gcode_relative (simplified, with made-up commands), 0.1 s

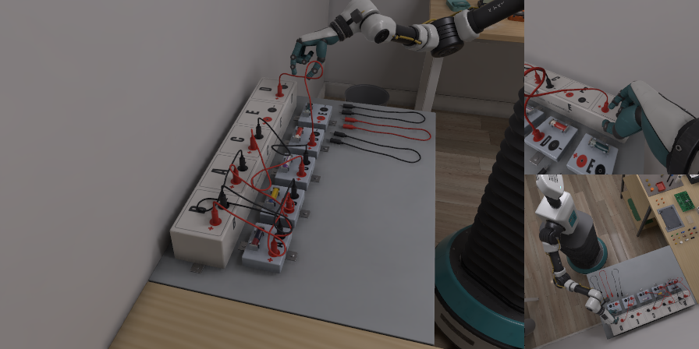R 595 -501 968, 50 19 -85, 69 -68 25, 14, tips 15 26 124, 15 67 125, 7 43 74, -10 40 66, -21 39 60. Base. Camera 1333 447 1576, -42 -66 -63, -84 55 -2

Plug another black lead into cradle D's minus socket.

G91 G1 X-0.5 Y11.3 Z-2.6 A-5.3 B1.6 C4.0 S13.9
